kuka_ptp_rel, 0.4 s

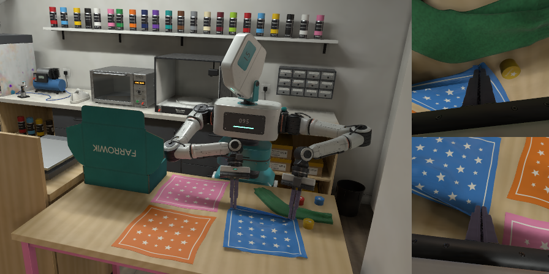R joints 67 14 -81 115 -144 96 79, 462 28 30, 56 12 -82, 21 -98 0, 2. L joints 99 69 -109 126 -114 64 -126, 464 271 27, 41 -6 -91, 16 99 1, 2. Torso joints 318. Base. Camera 1704 224 747, -92 -24 -32, -27 96 4

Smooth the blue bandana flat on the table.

R: PTP_REL {A1 0.87, A2 0.05, A3 0.88, A4 -0.44, A5 0.83, A6 -0.02, A7 -0.81}
R: GRIP(0.0)
L: PTP_REL {A1 0.80, A2 -0.27, A3 0.89, A4 -0.82, A5 1.58, A6 0.29, A7 -1.19}
L: GRIP(4.9)
